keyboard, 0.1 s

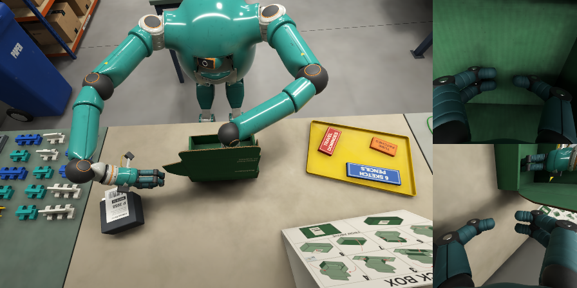R -247 670 202, 71 70 3, 70 -71 3, 30, tips 0 -24 130, 12 23 130, -12 23 130. L -7 786 311, 0 100 -1, 100 0 3, 23, tips 0 20 127, 12 -20 128, -12 -20 128. Base. Camera 785, -8 89 45, 100 9 0

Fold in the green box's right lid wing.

R> d11 s1 L> z5
